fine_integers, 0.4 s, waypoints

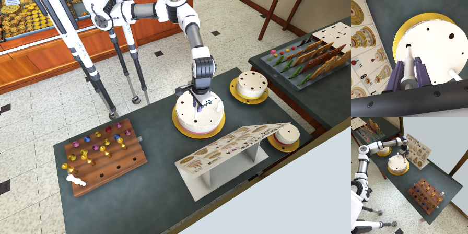R 835 39 211, -2 1 -100, -97 25 2, 23. Base. Camera 1110 -323 825, -42 35 -84, 68 73 -3
83465,3857,21145,19191,-24801,-340,2264,0,0,0

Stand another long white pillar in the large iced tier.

83612,3886,16732,19240,-24864,-192,1312,-9,5,0
